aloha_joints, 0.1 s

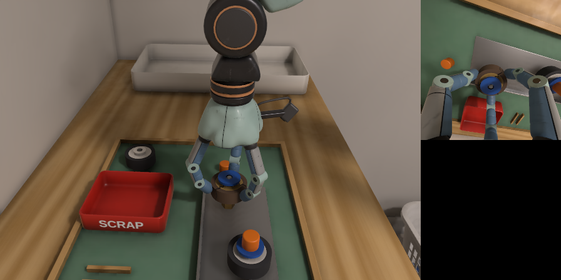R joints -7 19 107 -2 44 -76, 441 58 67, -1 0 -100, 9 100 0, 52, tips 0 -34 147, 30 18 147, -29 17 146. Torso joints 211. Base. Camera 389 488 422, 16 -83 -54, -98 -19 1
[-0.127, 0.335, 1.868, -0.031, 0.770, -1.333, 0.37, 0.000, -0.034, 0.147, 0.030, 0.018, 0.147, -0.029, 0.017, 0.146, 0.211, 0.000, 0.000, 0.000]

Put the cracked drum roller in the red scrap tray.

[-0.130, 0.283, 1.832, -0.028, 0.858, -1.333, 0.26, 0.000, -0.023, 0.144, 0.018, 0.010, 0.143, -0.019, 0.011, 0.143, 0.211, 0.000, 0.000, 0.000]
